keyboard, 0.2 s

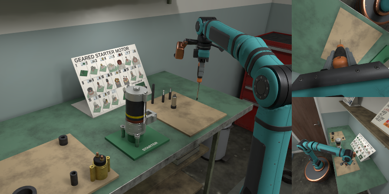R 284 446 1218, 0 100 1, -12 1 -99, 31. Base. Camera 654, 2 44 90, 100 -4 0

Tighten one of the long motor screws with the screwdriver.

> a34 r21 s25 q10 x10
